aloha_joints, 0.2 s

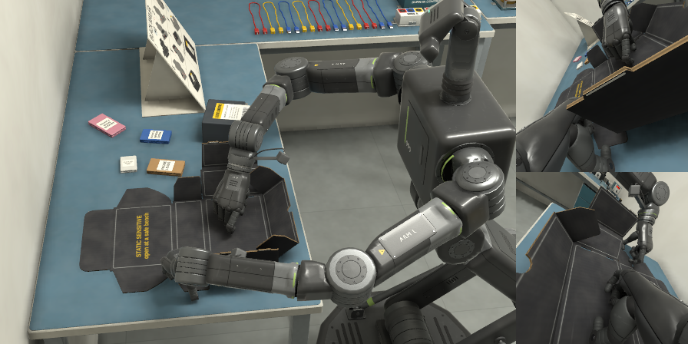R joints 76 31 -79 94 76 -55 -4, 503 -17 -1, 1 0 -100, 43 90 0, 30, tips 15 16 107, 16 77 108, 6 44 74, -10 40 66, -21 40 59. L joints 77 26 -67 46 106 -70 -66, 632 163 -1, 2 -8 -100, -24 97 -8, 30, tips 15 -15 107, 16 -77 107, 6 -43 74, -10 -41 66, -22 -39 59. Torso joints 248. Base. Camera 616 1182 1175, -10 -76 -64, -99 12 1
[1.350, 0.459, -1.172, 0.804, 1.853, -1.220, -1.159, 0.31, 0.015, -0.015, 0.107, 0.016, -0.077, 0.107, 0.006, -0.043, 0.074, -0.010, -0.041, 0.066, -0.022, -0.039, 0.059, 1.334, 0.541, -1.387, 1.646, 1.331, -0.957, -0.065, 0.31, 0.015, 0.016, 0.107, 0.016, 0.077, 0.108, 0.006, 0.044, 0.074, -0.010, 0.040, 0.066, -0.021, 0.040, 0.059, 0.248, 0.000, 0.000, 0.000]

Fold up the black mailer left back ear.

[1.370, 0.456, -1.168, 0.816, 1.851, -1.232, -1.132, 0.29, 0.016, -0.017, 0.106, 0.016, -0.077, 0.107, 0.006, -0.043, 0.074, -0.010, -0.041, 0.066, -0.021, -0.039, 0.059, 1.310, 0.539, -1.398, 1.627, 1.332, -0.938, -0.091, 0.31, 0.013, 0.016, 0.109, 0.015, 0.078, 0.109, 0.006, 0.044, 0.074, -0.010, 0.040, 0.066, -0.021, 0.040, 0.059, 0.247, 0.000, 0.000, 0.000]
